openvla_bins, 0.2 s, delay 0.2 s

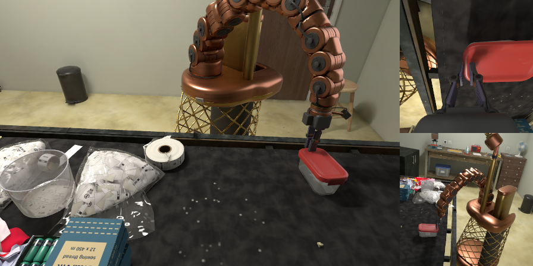R 393 46 862, 0 87 49, 12 49 -87, 11. Camera 608, 1 -82 -57

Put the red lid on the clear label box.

128 128 128 131 128 128 68
